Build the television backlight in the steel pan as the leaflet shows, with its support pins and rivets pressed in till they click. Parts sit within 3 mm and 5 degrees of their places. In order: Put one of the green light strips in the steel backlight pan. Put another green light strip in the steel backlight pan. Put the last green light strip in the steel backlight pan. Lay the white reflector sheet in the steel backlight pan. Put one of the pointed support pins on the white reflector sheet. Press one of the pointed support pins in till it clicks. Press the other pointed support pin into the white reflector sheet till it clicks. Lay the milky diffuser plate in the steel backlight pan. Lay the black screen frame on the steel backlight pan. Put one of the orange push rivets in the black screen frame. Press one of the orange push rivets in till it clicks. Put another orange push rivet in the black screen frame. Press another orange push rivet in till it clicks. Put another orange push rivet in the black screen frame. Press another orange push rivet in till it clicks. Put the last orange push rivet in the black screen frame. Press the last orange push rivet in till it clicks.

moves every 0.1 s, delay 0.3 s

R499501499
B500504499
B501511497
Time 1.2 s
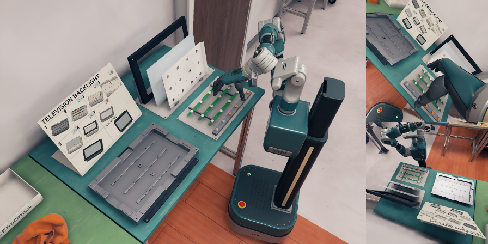C550 R544736481499600499405499531096t515488623i521606624m504606625r487607622l472604602e592707549

B503522496
R498502498 B505534494
B506544493
B505550492
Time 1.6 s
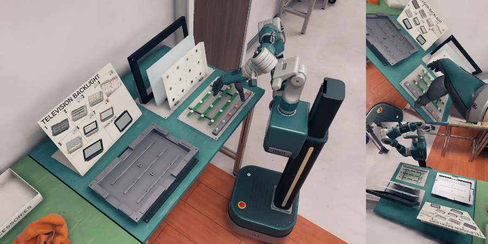C550 R543736479499600499405499532096t515488623i521606624m504606625r487607622l472604602e591707548

B506556491
B507562490
B508567489
B508570488
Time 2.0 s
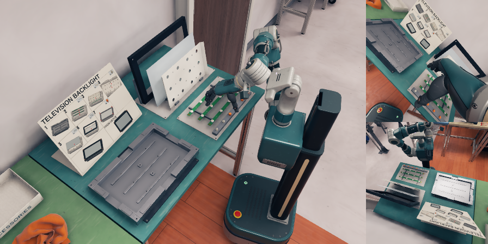C550 R534736464499600499406500534096t515488623i521606624m504606625r487607622l472604602e586707535

B508571488
B508571488
B508569489
B507565489
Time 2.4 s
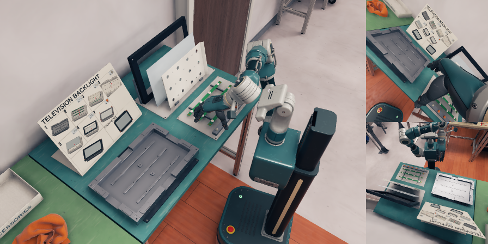C550 R522736442499600499407500537096t515488623i521606624m504606625r487607622l472604602e576707512

R501501499 B507559490
B506552491
B505544492
B504535494
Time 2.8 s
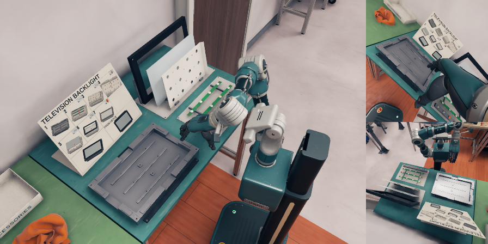C550 R508736420499600500408500540096t515488623i521606624m504606625r487607622l472604602e565707488

B503525496
B502514498
hold
hold
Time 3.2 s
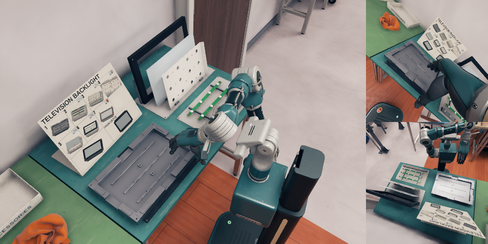C550 R500736406499600500409500542096t515488623i521606624m504606625r487607622l472604602e557707472

hold
hold
hold
hold
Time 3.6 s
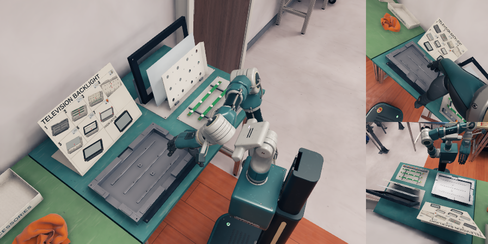C550 R499736405499600499409500542096t515488623i521606624m504606625r487607622l472604602e555707469

Ri499500500m500495500r500499500
Ri497500500m500471496r500482501l500495503
Ri495500500m501447477r501452490l503467506
Rm502448460r502438461l507440489
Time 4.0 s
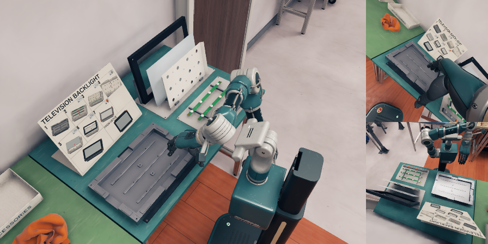C550 R499736405499600499409500542096t515488623i521606624m504606625r487607622l472604602e555707469

Ri497500500m502470456r502457450l507444460
Rl502472455
Rm500499489r501498481
Rm500499497l500502491
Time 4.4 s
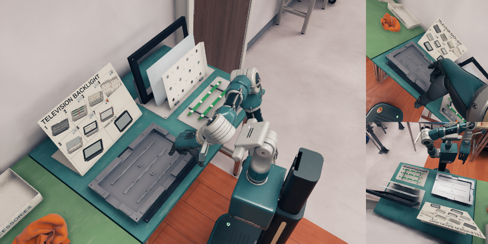C550 R499736405499600499409500542073t515488623i516604624m505548594r489546597l477554601e555707469

R501501500t500502501i500494502r500500495l501500496
R504504508t500507501i500488501
R508508520500501500500t500512501i500486500
R512513534500502500500t500514501i500489496
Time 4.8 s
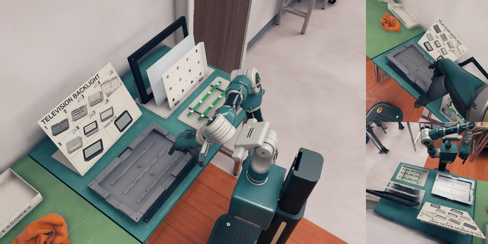C550 R499736405499600499409500542071t515488623i515605624m506544575r490540568l478539562e555707469

R515516544501502501500i500490488
R516518550501502501500i501488484e524517543
R517518551501502500500t500501497i501490487e527520543
R517519550501502500500t500505493i501490494e527523541
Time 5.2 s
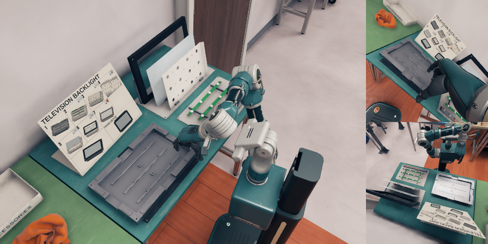C550 R502739415499600499410499543048t515502627i515588623m506543575r490540566l479539560e558709477

R517519549501502500500t500510485i501491499
R517518550501503500500t500510484i500495500
R517518550t501509489i501495500
R517518550501502500500t501509495i500496500
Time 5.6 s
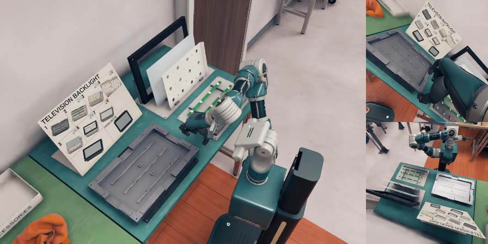C550 R509747437498600500411498546035t516508621i516573608m506543575r490540566l479539560e568718495

R516518550501502501500t501510499e534538529
R517518550501503501500t500504499i500498499e536540525
R517518549t500504498i501493497m500500498r500500498l500500498e535542522
R517519550501502500500t500501500i500499500m500501500r500501500l500500499
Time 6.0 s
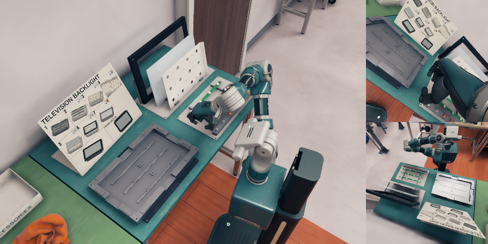C550 R515754458498600501413498549019t517521607i517567608m506543574r490540566l479539560e579732510

R516519550501502500500t501503500r500500501
R517518550501503500500t501503500i500499500m500501500r500500501
R517518550t501502500i500501500m500500501
R517518550501502501500t500501500
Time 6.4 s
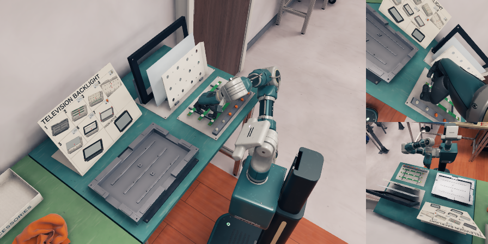C550 R521761479497600501414496551012t517526606i518563607m506544574r490540565l479539559e593749520

R517518550501502501500
R516518549501503501500
R516518549
R516518550501502500500
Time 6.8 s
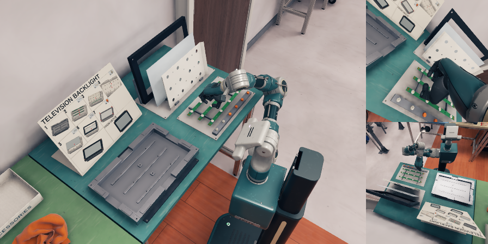C550 R528769501496600502416496554011t518529606i518565608m506544575r490540566l478539559e605768523

R517519549501502500500
R513524539501502501500e517527490
R509530526501502501500e516526490
R504531513e512522491
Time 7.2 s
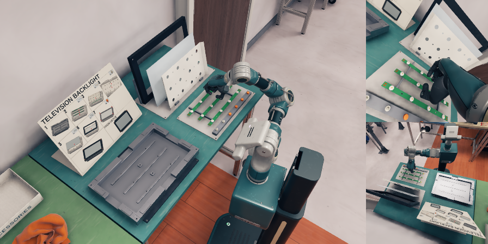C550 R534776522496600502417495556011t517529606i518565608m506544575r490540566l479539559e616783521

R502527504
R500516499
R500507498
hold
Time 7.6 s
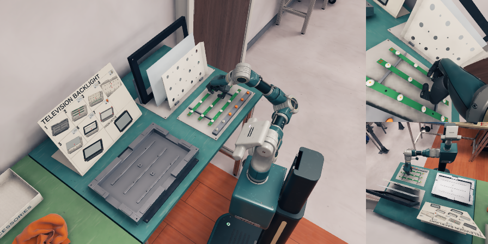C550 R537789532495600503419494558011t517529606i518565608m506544575r490540566l478539559e624794516

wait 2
R501508500
R502515502
R502520502
R501518501
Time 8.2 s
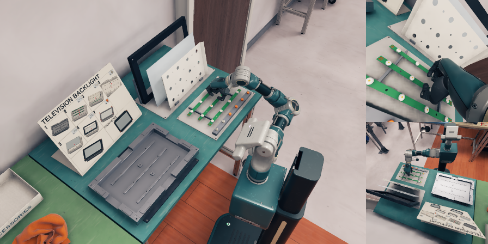C550 R537790532495600503419494558011t517529606i518565608m506544575r490540566l479539559e624795516

R501516499
R500513499
R500508499
hold
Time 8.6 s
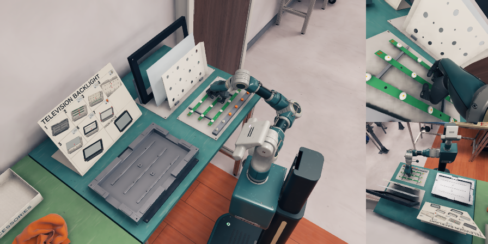C550 R538798533495600503419494558011t517529606i518565608m506544575r490540566l478539559e628799513

hold
hold
Rt500505500i500495500
hold
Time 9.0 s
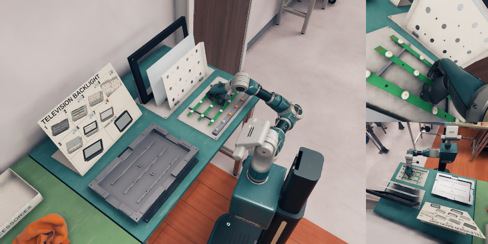C550 R538800533495600503419494558011t517529606i518565608m506544575r490540566l478539559e629800512

Ri500495500
Rt500502500i501495500
R500501499t500498499i500499499m500500499
Rt501501499i501497498m500500497r500500498l500500498
Rt500502498r500500497l501500497
Rt500504499i500497499m500500497r500500497
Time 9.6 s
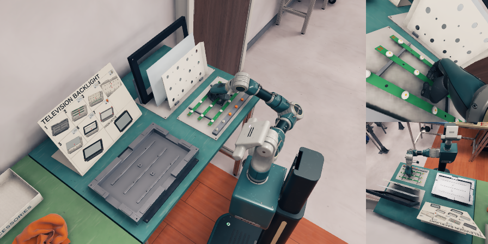C550 R538800533495600503419494558004t517533607i518560608m506544575r490540566l478539559e629800512

Ri500497499m500500497r500500497l501501497
Ri500496499m500500497r500500497
Rm500500497r500500497l500500498
R500496499m500500497r500500497l500501498
R500486499
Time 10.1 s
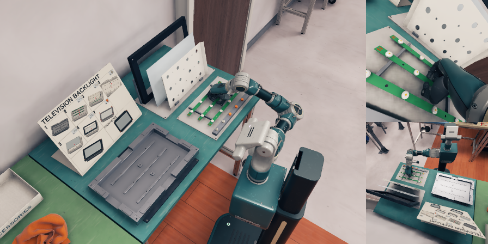C550 R538800533495600503419494558004t518533606i518559607m506544571r490540562l479539556e629800512

R499473499t501503499i501496499m500500497r500501498
R498462498m500501498l500501499
R491462491r500501499
R479470479500500499500r500502499
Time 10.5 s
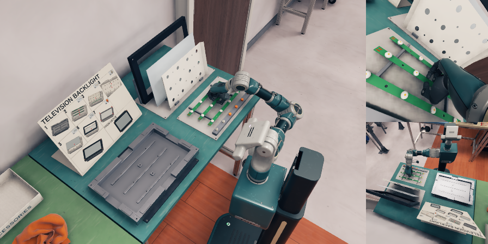C550 R538798533495600503419494558003t517533606i518558608m506544567r490540559l479541553e628799513

R468483469
R461493464
R459499462
R459501461
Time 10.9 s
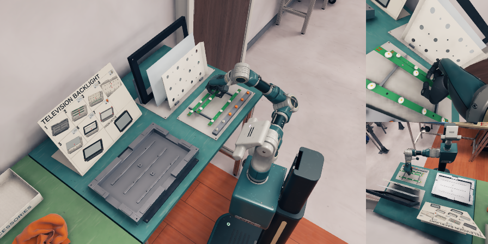C550 R534784530495600503419494558003t518533606i519558608m506545565r490541558l478542552e621789518

R459501461e466464507
R459500461
R459499461500500500500
R459501461
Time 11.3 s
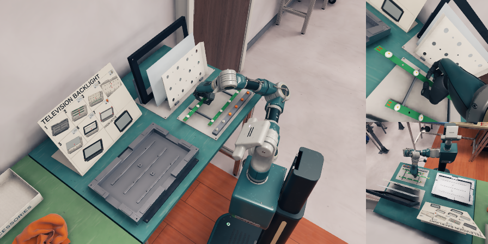C550 R518782515496600503419495558003t518533606i519558608m506545565r490542557l478542552e608776524

R459501462499499500500
R459500462e454469492
R460500461e452469487
R459500460500500500500e451472484
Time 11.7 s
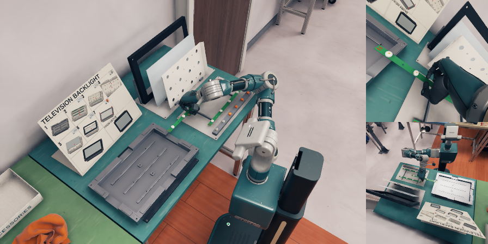C550 R501782499497600503419496558003t518533606i519558608m506545565r490542557l478542552e591761524

R459501461e450477482
R459501462e451480479
R460500461e452483477
R460500461e453486474
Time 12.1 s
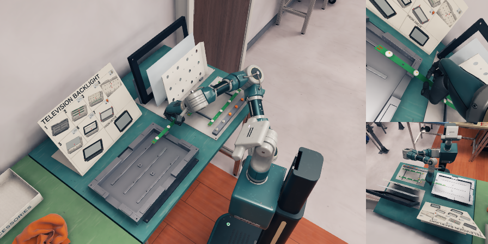C550 R484782483497600502418497557003t518533606i519558608m506545565r490542557l478542552e570748519

R459500461499500500500e455488471
R459501461e457491468
R459501461e458494466
R460500461500499500500e459496464
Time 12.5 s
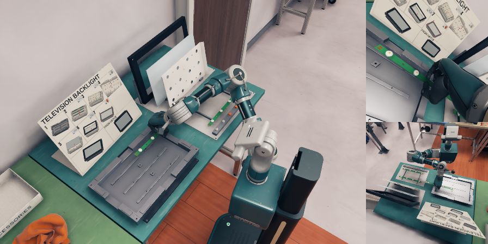C550 R468782468498600502418497557003t518533606i519558608m506545565r490542557l478542552e550741509

R464505465e464500467
R471515472e471505474
R481523482
R491525491
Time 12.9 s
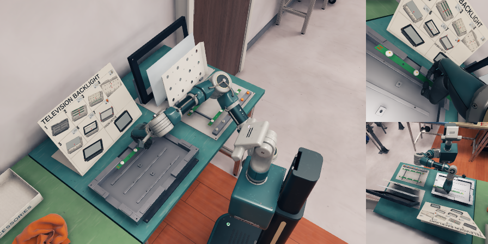C550 R451782452499600501418498557003t518534606i519558608m506545565r490542557l478542552e532738495

R498520497
R501511499
hold
hold
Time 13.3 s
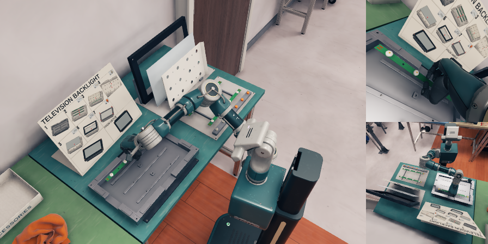C550 R442789444499600501418498557003t518534606i519558608m506545565r490542557l478542552e523741488

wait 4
R501501499
hold
hold
R502506499
R504510500501500500500
R504513501
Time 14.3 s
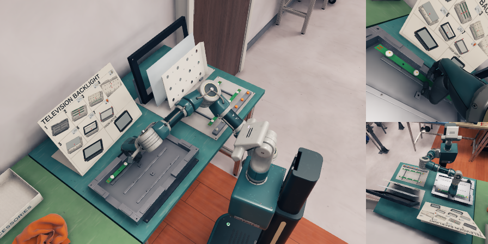C550 R442792444498600501418498557003t518534606i519558608m506545565r490542557l478542552e523742488

R503512500501500499500
R501510499
R500507499
R500505499
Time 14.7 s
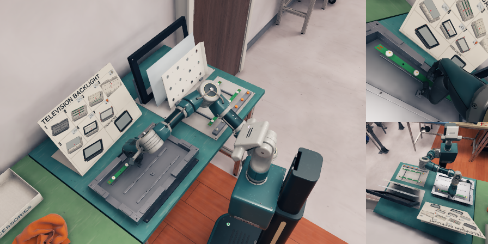C550 R443795444498600502418498557003t518534606i519558608m506545565r490542557l478542552e523743489

hold
R501501499
hold
hold
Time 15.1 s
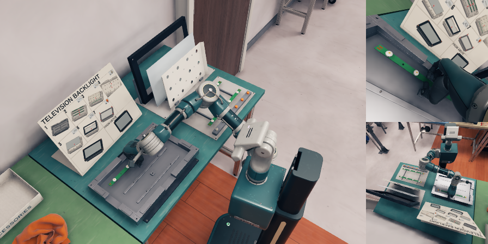C550 R443798444499600502418498556003t518534606i519558608m506545565r490542557l478542552e522745489

hold
Rt500502499i500498499
Rt501500500i500499500
Rt500499500i500501500
Rt500498500i500502500
Rt500497501i500503500
Rt500497500i500504500
Rt500497500i499507500m500499503r500498502l500499502
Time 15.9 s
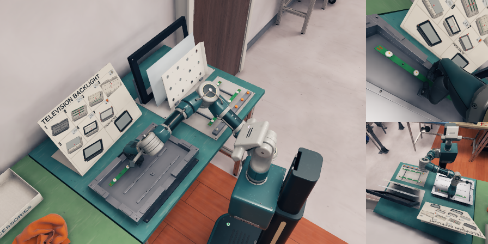C550 R443798444499600502418498557003t518533606i519558608m506545565r490542557l478542552e522745490

Ri498508500m500499505r500499504l501497503
Rt499499500i498508501m500499507l501498503
Ri498507501m500500506r500500502l500500502
Rr500500502l500500502
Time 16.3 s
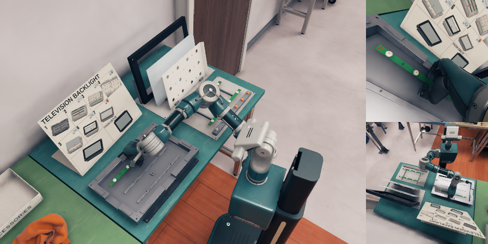C550 R444798444499600502417498556008t518530606i519560607m506544566r490542558l478541553e522745490

Ri499503501
R501499499i499501501m500500501r500500502l500500502
R501495499r500500502l500500502
R500490499i500499501
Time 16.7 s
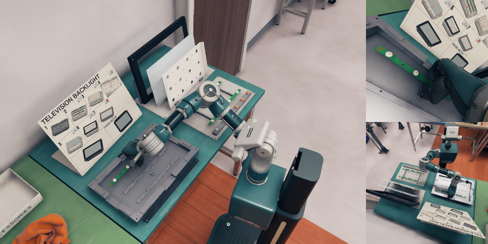C550 R443798444499600503418498556012t517529606i517568607m506544573r490541562l479539556e522744490

R500488498i500497500r499500502l500500502e503492497
R501491498
R501496498i500498499r500499501
Rr500499501
